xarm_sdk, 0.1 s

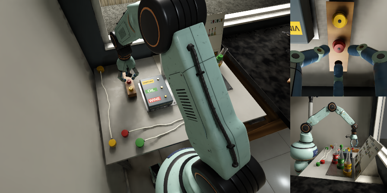R 542 140 83, 0 -1 -100, 50 87 -1, 37, tips 0 -26 147, 23 14 146, -23 13 146. Base. Head -17 59. Camera 35 191 698, 49 -15 -86, -29 -96 0
arm.set_servo_cartesian([542.3, 139.6, 83.0, -179.5, 0.0, 150.2])
arm.set_gripper_position(220)
arm.move_thumb(0.0, -26.3, 146.9)
arm.move_index(22.8, 13.5, 146.2)
arm.move_middle(-23.0, 12.8, 146.1)
base.move(0.0, 0.0, 0.0)
head.move(-16.6, 58.9)

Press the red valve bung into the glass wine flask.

arm.set_servo_cartesian([542.2, 139.2, 83.3, -179.7, 0.0, 150.3])
arm.move_thumb(0.0, -26.1, 146.1)
arm.move_index(22.9, 13.6, 146.2)
arm.move_middle(-23.6, 13.5, 146.1)
